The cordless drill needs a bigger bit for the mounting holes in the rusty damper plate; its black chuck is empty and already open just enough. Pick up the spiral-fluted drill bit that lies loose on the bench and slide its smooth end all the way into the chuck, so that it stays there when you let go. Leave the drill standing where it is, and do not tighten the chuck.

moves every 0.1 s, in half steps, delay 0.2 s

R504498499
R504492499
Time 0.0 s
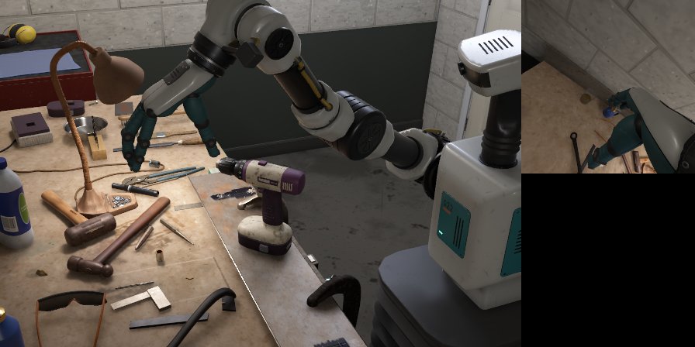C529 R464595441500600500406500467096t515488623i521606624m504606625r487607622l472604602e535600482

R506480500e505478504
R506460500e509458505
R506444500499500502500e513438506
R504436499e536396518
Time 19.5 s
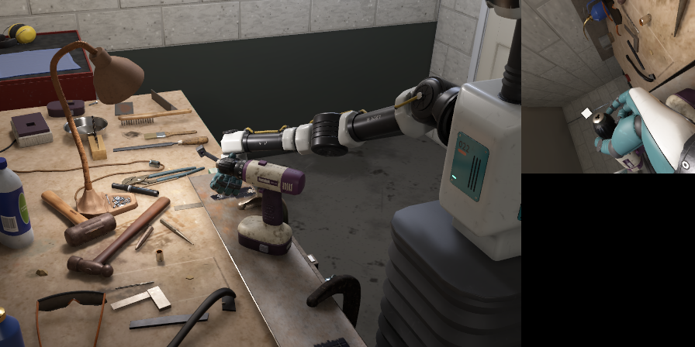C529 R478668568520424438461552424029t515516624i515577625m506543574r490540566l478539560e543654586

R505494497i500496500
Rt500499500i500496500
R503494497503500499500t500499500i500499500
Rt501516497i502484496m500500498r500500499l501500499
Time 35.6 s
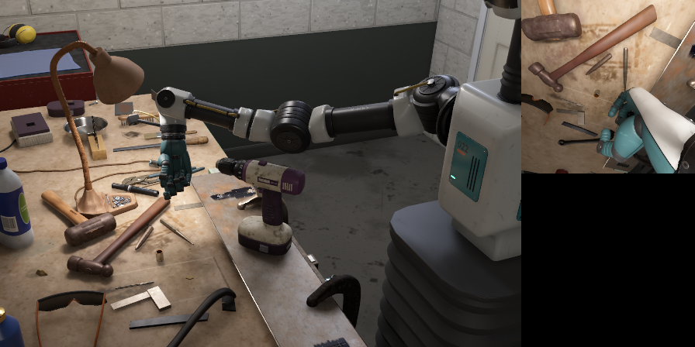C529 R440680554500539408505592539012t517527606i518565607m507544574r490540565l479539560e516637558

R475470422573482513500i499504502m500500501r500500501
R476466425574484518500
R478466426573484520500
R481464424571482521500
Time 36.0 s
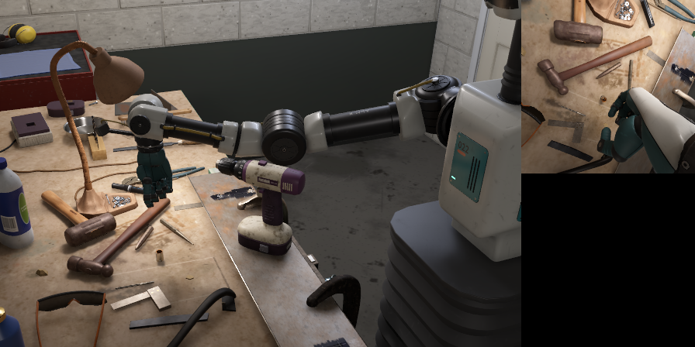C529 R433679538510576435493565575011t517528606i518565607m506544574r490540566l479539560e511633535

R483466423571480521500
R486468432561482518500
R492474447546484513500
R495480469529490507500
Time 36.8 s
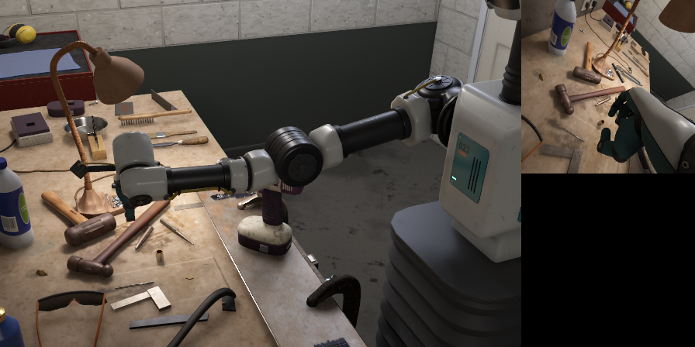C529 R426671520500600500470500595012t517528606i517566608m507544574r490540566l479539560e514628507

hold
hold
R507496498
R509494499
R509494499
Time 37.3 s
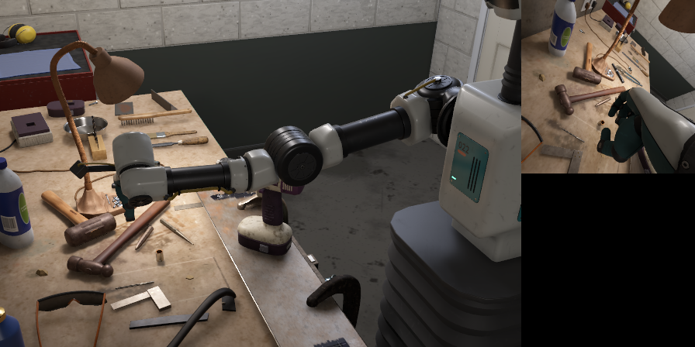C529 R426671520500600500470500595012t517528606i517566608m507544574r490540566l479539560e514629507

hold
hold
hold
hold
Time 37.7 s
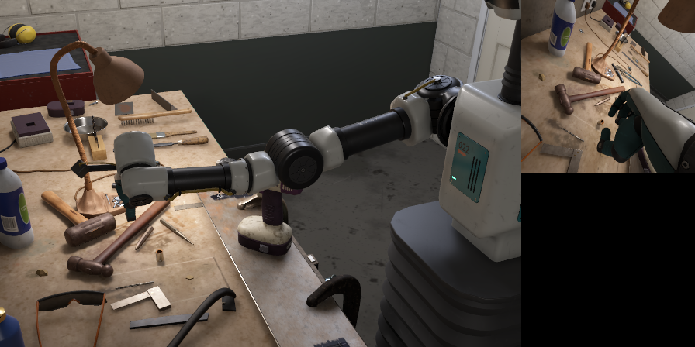C529 R427671520500600500470500595012t517528606i517566608m507544574r490540566l479539560e514630507

R504502499e499508502
R504514499e499522502
R506532500e499538502
R504544499e499548502
R504554499e499556502
R503554499e497558501
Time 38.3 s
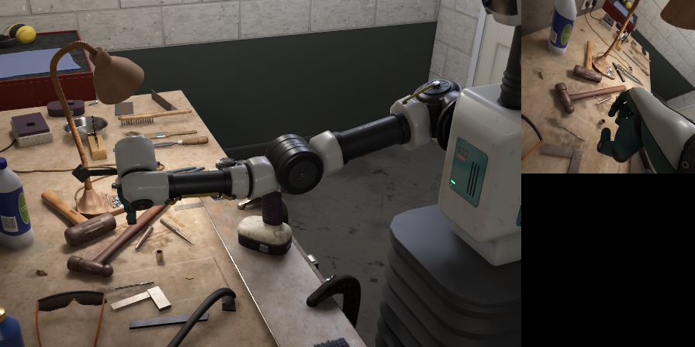C529 R427674520500600500470500595012t517528606i517566608m507544574r490540566l479539560e514634507

R503552499e497560501
R503546499e496560501
R504548499e497564501
R504544499e496562501
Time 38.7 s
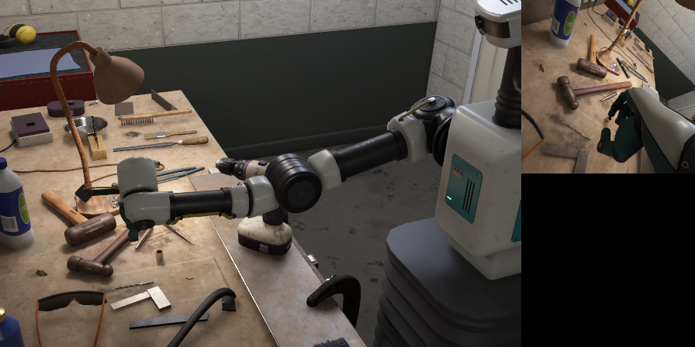C529 R427685520500600500470500595012t517528606i517566608m507544574r490540566l479539560e514645507

R504542499e496560501
R504540499e496558501
R504542499e496558501
R503540499e496556501
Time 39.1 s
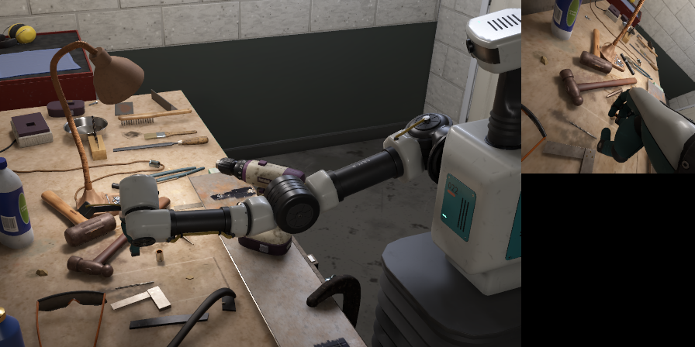C529 R427695520500600500470500595012t517528606i517566608m507544574r490540566l479539560e514658507

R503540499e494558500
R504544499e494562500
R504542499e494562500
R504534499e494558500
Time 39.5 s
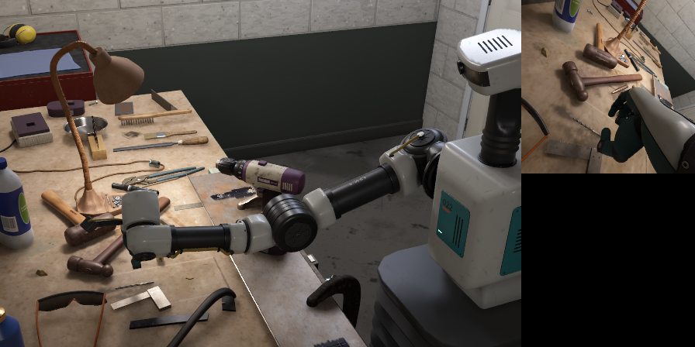C529 R427703519500600500470500595012t517528606i517566608m507544574r490540566l479539560e513669507

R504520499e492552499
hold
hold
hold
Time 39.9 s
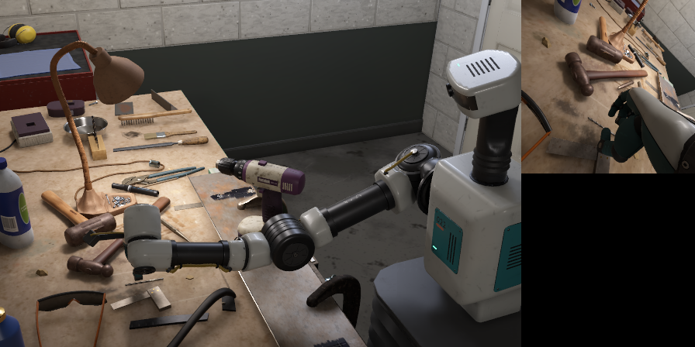C529 R427711520500600500470500595012t517528606i517566608m507544574r490540566l479539560e512681507

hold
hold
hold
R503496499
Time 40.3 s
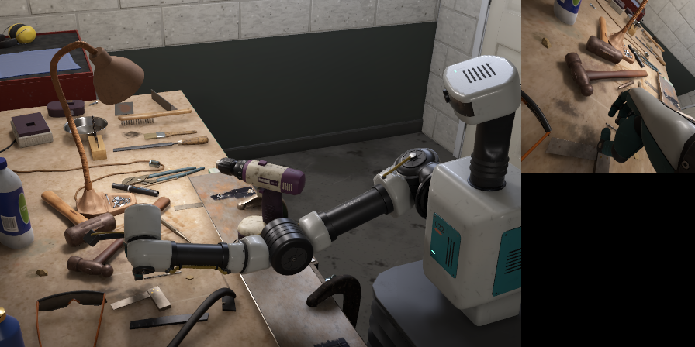C529 R427710520500600500470500595012t517528606i517566608m507544574r490540566l479539560e512683507

R503484499e500484500
R503468499e502464501
R504450499499500502500e504446501
R504438499e504432501
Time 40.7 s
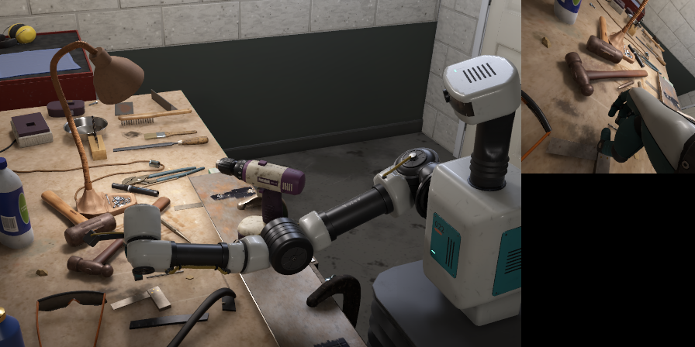C529 R427710520500600500470500595012t517528606i517566608m507544574r490540566l479539560e512682507

R504442499e504430501
R503446499e502430501
R503456499e504436501
R503456499e504438501
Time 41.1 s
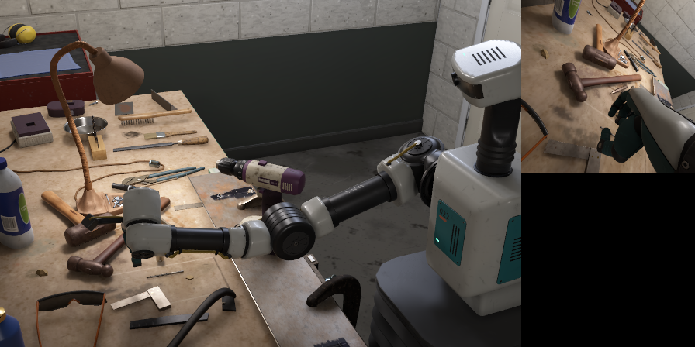C529 R427700520499600499470500595012t517528606i517566608m507544574r490540566l479539560e512671507

R504456499e504438501
R504452499e504436501
R504454499e502434501
R503452499e502432501
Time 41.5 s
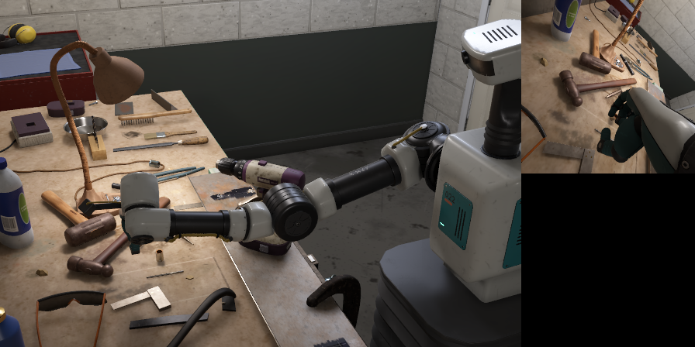C529 R427691520500600499470500595012t517528606i517566608m507544574r490540566l479539560e513660507

R503454499e502434501
R503458499e502438501
R504470499e502446501
Re500468500
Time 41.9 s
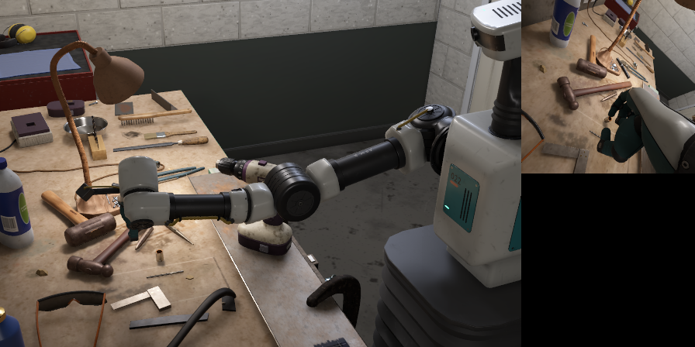C529 R427683520500600499470500595012t517528606i517566608m507544574r490540566l479539560e514648507

hold
hold
R503496499
hold
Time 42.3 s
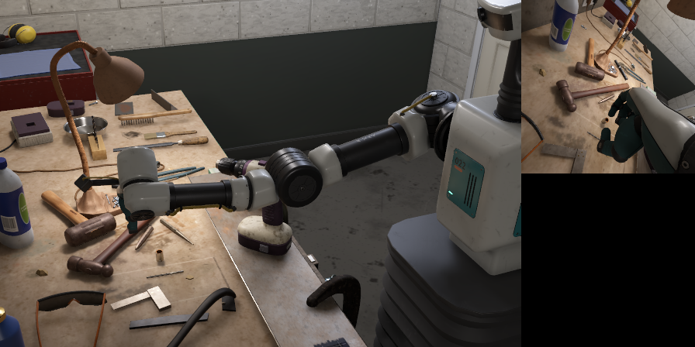C529 R427680520500600499470500595012t517528606i517566608m507544574r490540566l479539560e514641508

hold
R513512504502496501500t500502499i500498499
R522532511503494499500t501505499i501495498m500500498r500500498l500500498
R534560519501490498500t500502499i500498499m499500500r500500499l500499500
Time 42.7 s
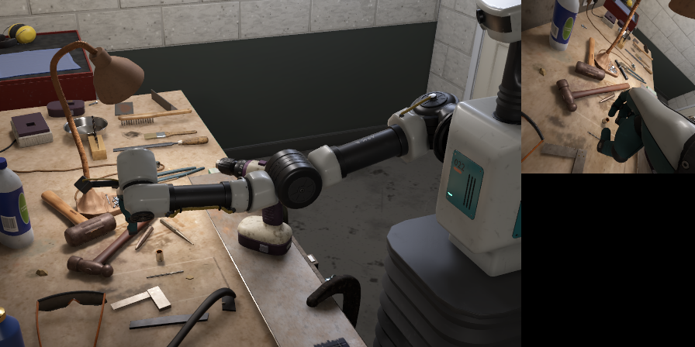C529 R427680520500600499470501595012t517528606i517566608m507544574r490540566l479539560e514641508

R540570526500488500500t501505498i501495498m500500498r500500498l500500498
R544582527500484500500t500499501i500501501m500500501r500500501l500500501
R544582527502484501500m500500501
R539582523500482500500
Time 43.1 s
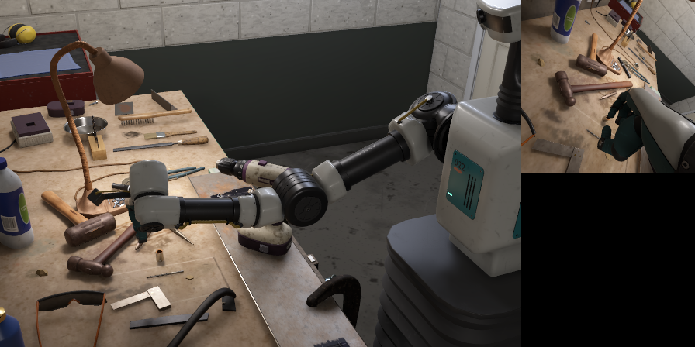C529 R431689523500600500465500594006t518531605i518562607m506544573r490540565l479539559e519656510

R533584521500482500500
R523572514500484500500
R515552507502486501500
R506524500
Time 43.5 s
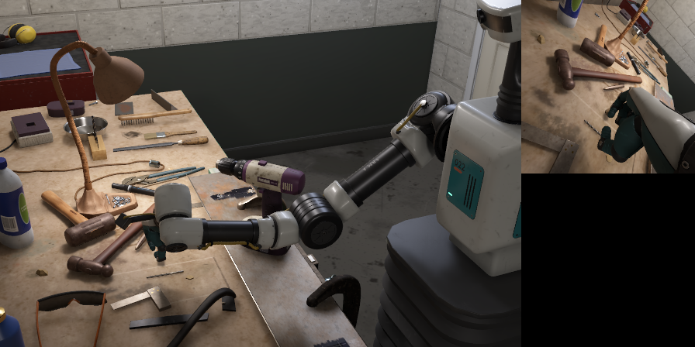C529 R438706527500600500454500589008t518530606i518563608m506543574r490540566l479539559e529673516

R504508499
hold
hold
hold
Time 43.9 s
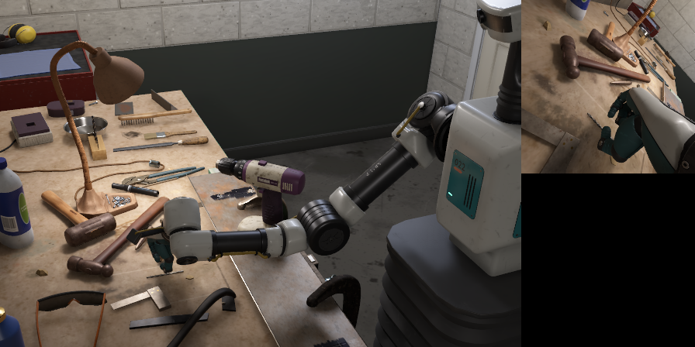C529 R440713529500600501449499586008t518530606i518563608m506543574r490540566l479539560e532678517

hold
R500496500
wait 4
R504500499
R504504499
R504508499500502500500
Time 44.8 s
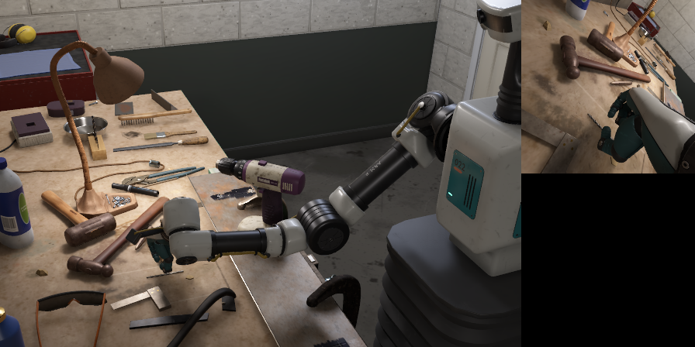C529 R440713529500600501449499586008t518530606i518563608m506543574r490540566l479539560e532677517

R504510499
R504510499
R504510499
R504508499
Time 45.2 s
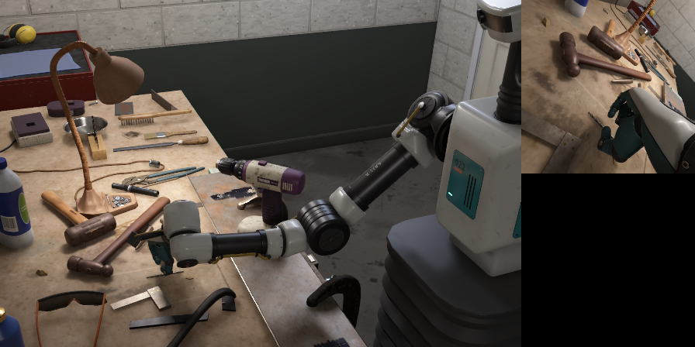C529 R440716529500600501450499586008t518530606i518563608m506543574r490540566l479539560e532678518

R504508499
R503508499
R503510499
R503510499
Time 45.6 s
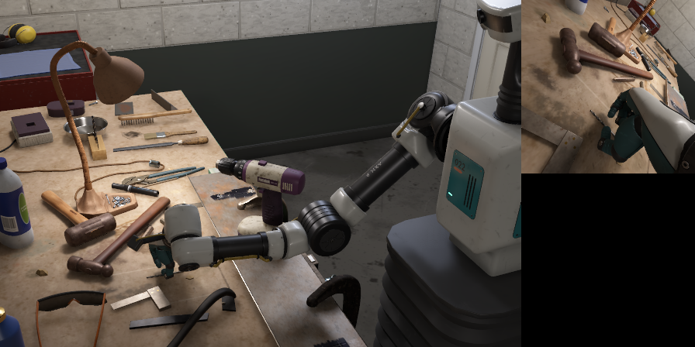C529 R440718529500600501450499586008t518530606i518563608m506543574r490540566l479539560e533678518

R503508499
R503508499
R503508499
R503508499
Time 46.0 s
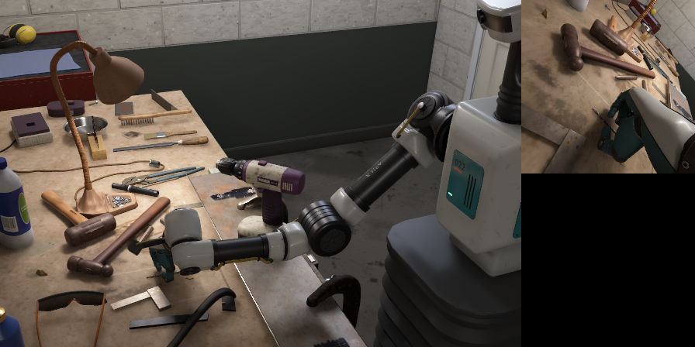C529 R440720529500600501450499586008t518530606i518563608m506543574r490540566l479539560e533679518

R503506499
R503496499
hold
Rt500499500i499501500
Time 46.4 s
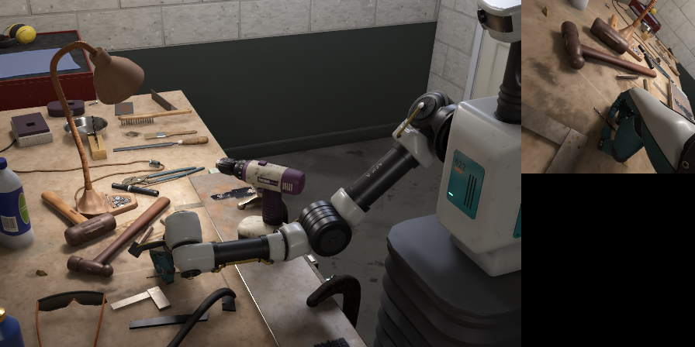C529 R440722529500600501450499586008t518530606i518563607m506543574r490540566l479539560e533679518

Ri499501501
hold
hold
Rt500505500i500496500
Ri501495500
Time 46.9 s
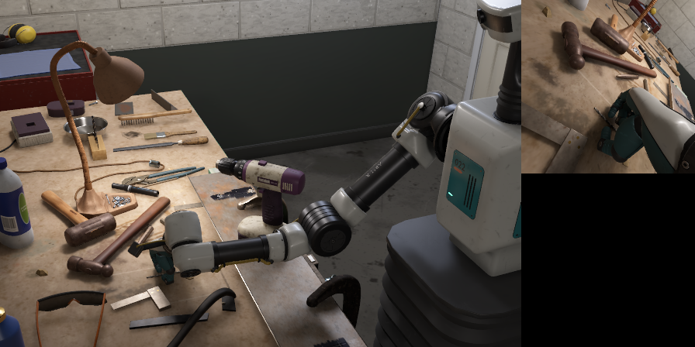C529 R440722529500600501450499586009t518530606i518564608m506543574r490540566l479539560e533679518

hold
Ri501495500
Rt500501500i500495500
Rt500501500i500495500
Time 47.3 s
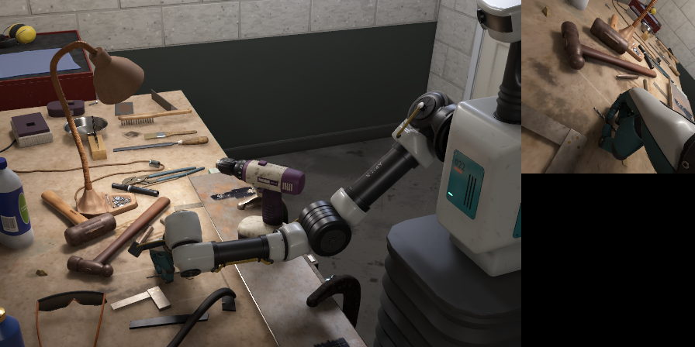C529 R440722529500600501450499586002t518534606i519559608m506543574r490540566l479539560e533679518

Rt500502500i500495500
Rt500503500i501495500
Rt500503500
Rt500503500
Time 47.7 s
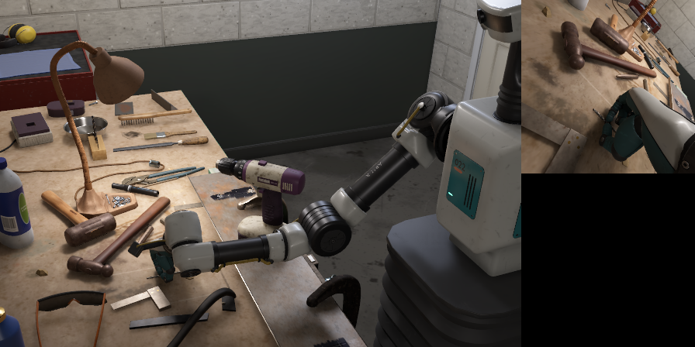C529 R440722529500600501450499586000t518536606i519554608m506543574r490540566l479539560e533679518

R503498499t500500499i500499499
Rt500502498i500497498m500500498r500500498l500500498
Rm500500497r500500497
R503498499t500504498i500496498m500500497l501500497
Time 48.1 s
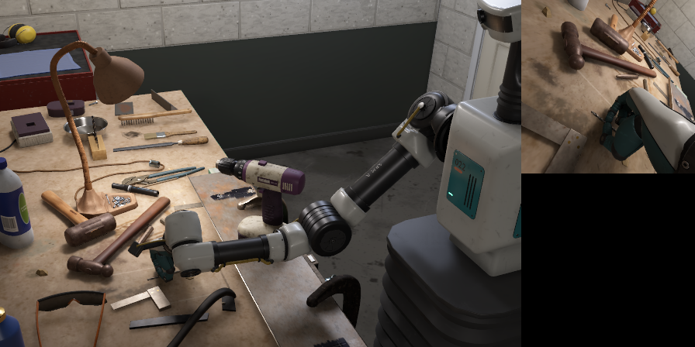C529 R440721529500600501450499586000t518537607i519552608m506543574r490540566l479539559e533679518

Ri501496498m500500497r500500497
Rt501505498m500500497r500500497l501501498
Rm500500497l500500498
Rm500500497r500500497l500500498
Rm500500497l500500498
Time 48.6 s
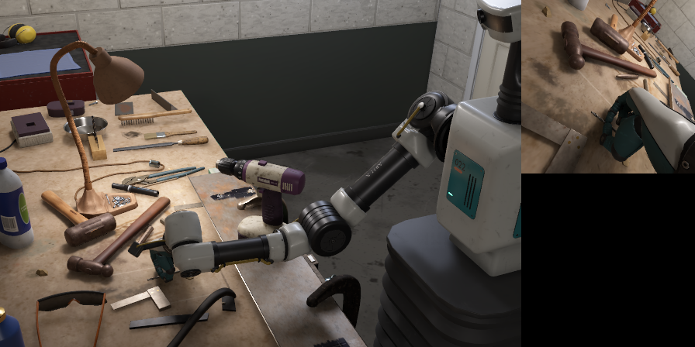C529 R440722529500600501450499586000t518537606i520552607m506544569r490540561l479540556e533679518

hold
R503494499m500500497r500501498l500501498
R503486499
R503478499
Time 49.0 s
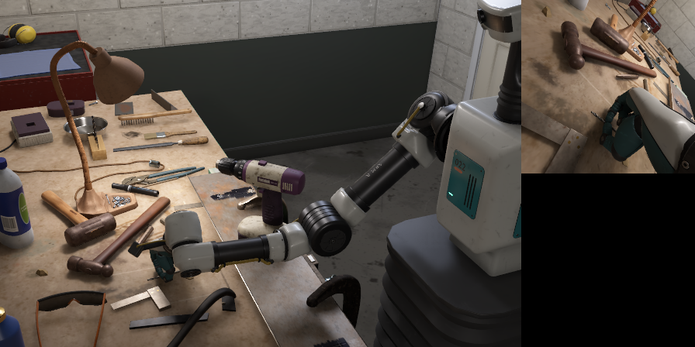C529 R440722529500600501450499586000t518537606i520552607m506544566r490540559l479540554e533679518

R503472499m500501498r500501499l500501498
R502464501
R502458501
R502462501r499501499
